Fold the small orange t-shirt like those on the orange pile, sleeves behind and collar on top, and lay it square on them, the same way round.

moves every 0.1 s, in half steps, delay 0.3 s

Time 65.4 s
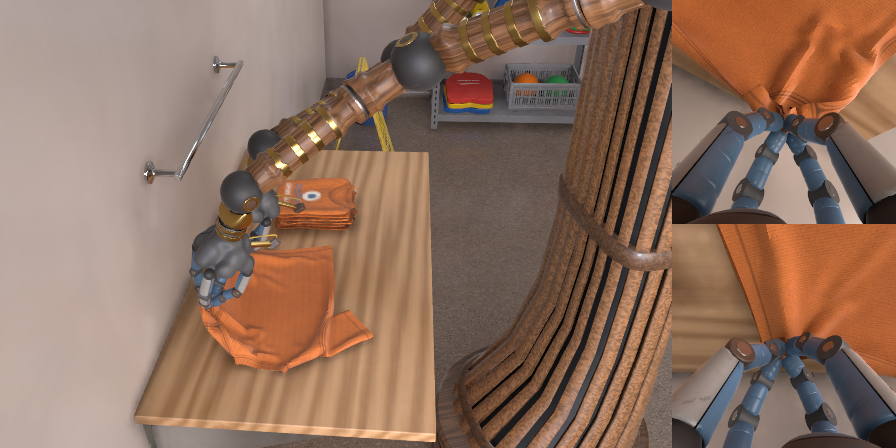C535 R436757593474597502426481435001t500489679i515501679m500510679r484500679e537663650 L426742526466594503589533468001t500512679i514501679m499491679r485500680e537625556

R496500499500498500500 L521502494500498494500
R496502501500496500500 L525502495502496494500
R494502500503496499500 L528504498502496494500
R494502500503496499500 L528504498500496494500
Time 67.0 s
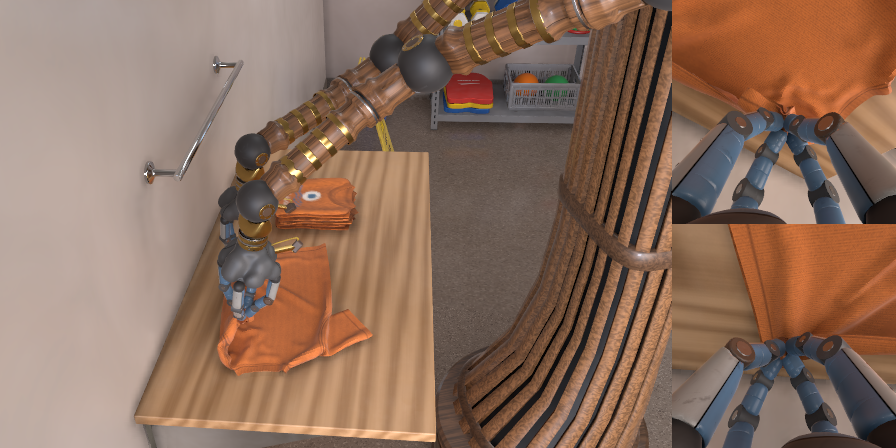C535 R431761594479598502431486429001t500489679i515501679m500510679r484500679e530658646 L444751525481598501595518476001t500512679i514501679m499491679r485500680e541629559

R500502500 L515522498501498498500
R498502499501498498500 L515522498501498498500
R500504500 L513520500501498498500
R501502498501500498500 L511520499
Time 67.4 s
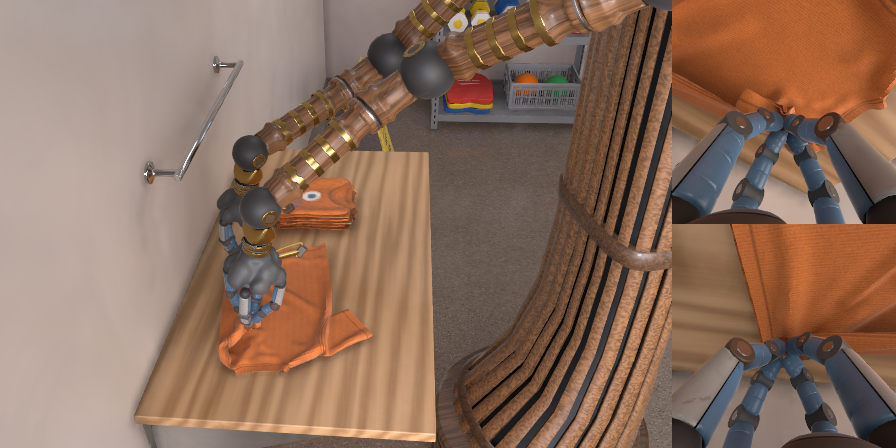C535 R430762594480598502432487428001t500489679i515501679m500510679r484500679e529657644 L447757525484599502596516478001t500512679i514501679m499491679r485500680e542632557

R503502499501500498500 L509518499501500498500
R503500499 L509514499
R503500499501498498500 L506508500
R503500499 L504504499500498500500e490500480
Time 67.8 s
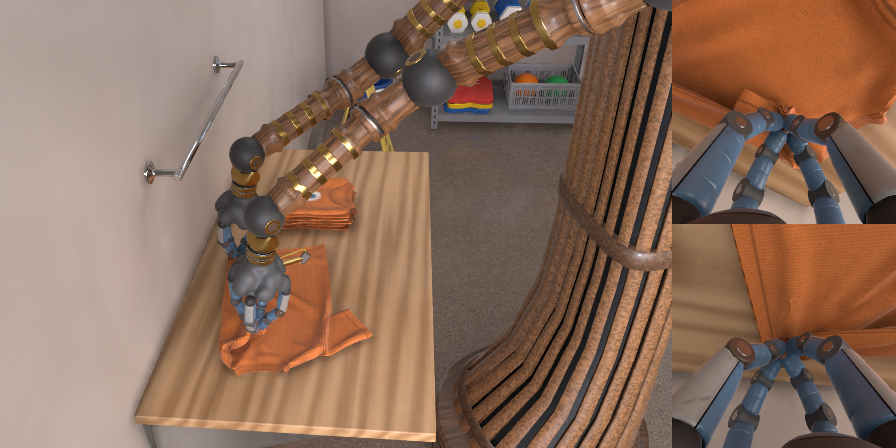C535 R430763594482598502432489427001t500489679i515501679m500510679r484500679e527656642 L449762525486599501597514479001t500512679i514501679m499491679r485500680e542635554

L505502497
L503498499500500500500
hold
hold
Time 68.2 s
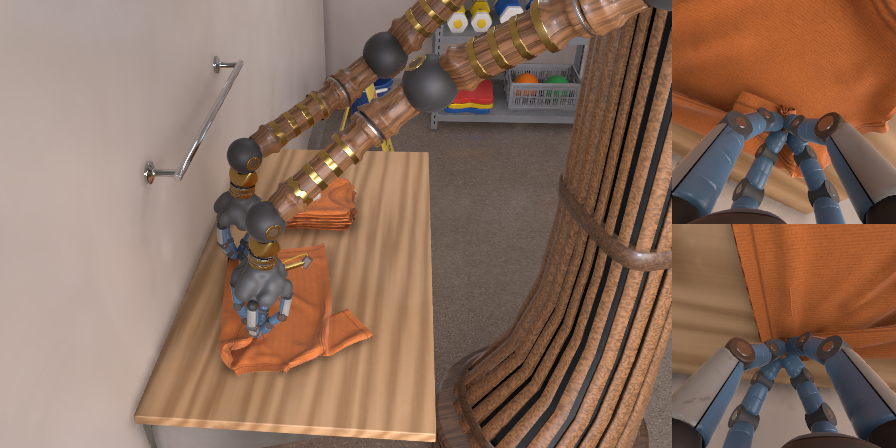C535 R430764593483598502433490427001t500489679i515501679m500510679r484500679e526655641 L449764525486599501597514480001t500512679i514501679m499491679r485500680e542635553

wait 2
Rt500521485i468499477m500471478r531500478 Lt500478485i469499477m501530477r532500477
Rt500503493i487499489m500491490r512500489 Lt500496493i488499489m501508490r512500489
Rt500483499i511499498m500516499r489500498 Lt500514499i511499498m501483499r489499497
Rt500482500i519499500m501524501r481500500 Lt500523501i519499500m500474501r481499499
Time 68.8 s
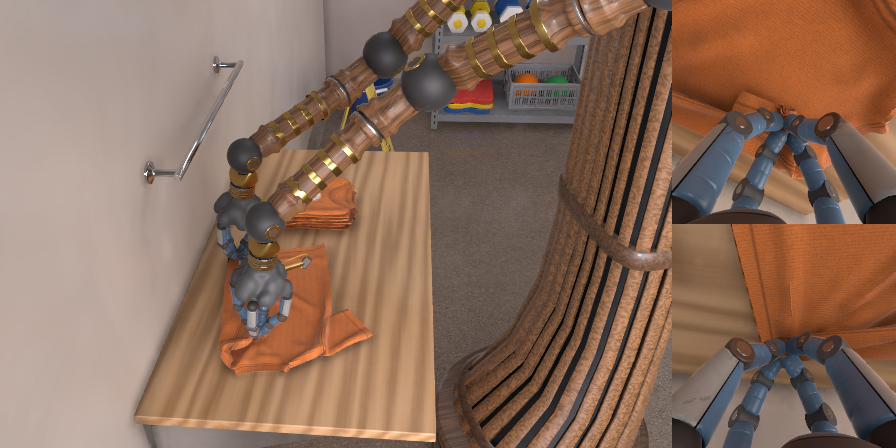C535 R430764593483598502433490427001t500489679i515501679m500510679r484500679e526655641 L449764525486599501597514479001t500512679i515501679m499492679r485501680e542635553

Rt500477502i522500502m501527503r479501502 Lt500523502i522499502m500472503r478499502
Rt500488501i513500502m500515502r488501502 Lt500511501i513500502m500485502r487500502
Rt500495501i504500501m500505501r496500501 Lt500502500i504500501m500495501r496500501
Rr500500501
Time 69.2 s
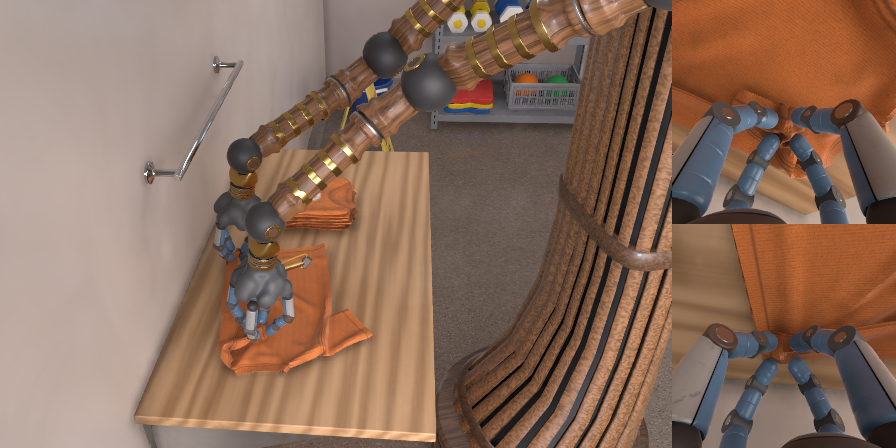C535 R430764593483598502433490427041t500470678i531500678m500531678r469500678e526655641 L449764525486599501597514479044t500533679i531500678m500469678r469500678e542635553

Rm500499500 Lm500501500
Rr501500500 Lt500499500m500501500
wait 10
R504492499 L505494497
R504484501 L505486497
R504476501 L503476499
